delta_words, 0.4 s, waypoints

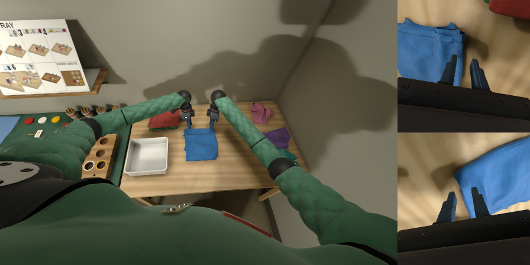R 83 827 600, -14 97 -22, -2 -23 -97, 30. L -59 836 605, 13 96 -24, 9 23 97, 26. Base. Camera 1678, 0 84 55, 100 0 0

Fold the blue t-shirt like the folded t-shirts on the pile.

R right 2 up 33 near 16 tipaway 6 cw 14 tipright 1 L left 11 up 28 away 9 tipaway 6 cw 13 tipright 1 open 4 B500500500
